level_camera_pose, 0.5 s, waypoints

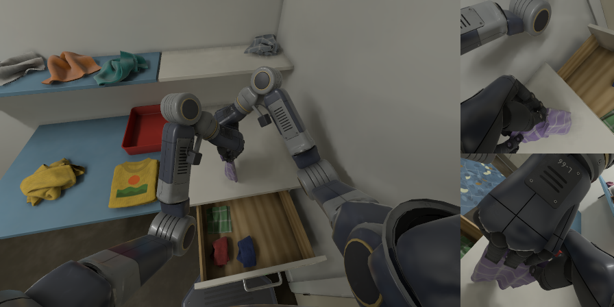R -17 451 410, -2 100 9, -98 0 -18, 0, tips 16 42 122, 23 53 125, 8 52 125, -12 47 122, -28 49 109. L -4 451 332, -5 99 16, -100 -5 -5, 0, tips 14 -41 125, 22 -49 125, 4 -49 126, -13 -47 122, -28 -49 109. Base. Head -10 52. Camera 1439, 0 79 61, 100 0 0
R496613353498600509402500482000t500500500i500500500m500500500r500500500l500500500 L499613333495599516400495495000t500500500i500500500m500500500r500500500l500500500 B500500500 E500500

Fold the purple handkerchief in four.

R496613353499600509402500482000t504533481i496478489m497488494 L499613333494599516400495494000t507457474i496525487m501513493 B437500500
